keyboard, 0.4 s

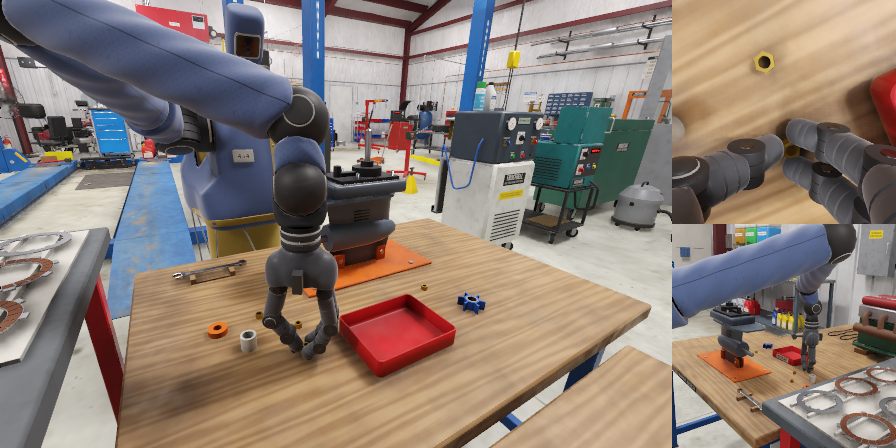R -50 362 428, -1 100 1, 100 1 -3, 0, tips 0 -12 176, 15 11 178, -15 10 178. Camera 384, 1 33 94, 100 -2 0

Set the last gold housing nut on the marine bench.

> z17 thumb 0 -9 0 index 0 9 0 middle 0 10 0
